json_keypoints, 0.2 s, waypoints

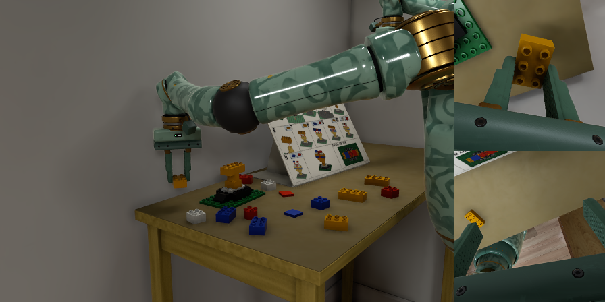R 543 -361 1134, 0 0 -100, 0 -100 0, 110. L 601 407 878, 0 1 -100, 38 93 1, 30. Base. Camera -269 876 1134, 80 -57 -19, -58 -81 -2
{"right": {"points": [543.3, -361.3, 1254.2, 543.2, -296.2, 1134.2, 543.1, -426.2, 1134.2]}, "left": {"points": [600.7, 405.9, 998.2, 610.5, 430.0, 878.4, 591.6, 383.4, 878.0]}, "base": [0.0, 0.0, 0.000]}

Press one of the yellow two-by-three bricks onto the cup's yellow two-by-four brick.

{"right": {"points": [543.4, -361.3, 1254.0, 543.3, -296.2, 1134.0, 543.2, -426.2, 1133.9]}, "left": {"points": [591.4, 387.6, 1013.6, 601.8, 404.8, 893.5, 580.9, 370.1, 893.6]}, "base": [-0.3, -0.2, 0.000]}
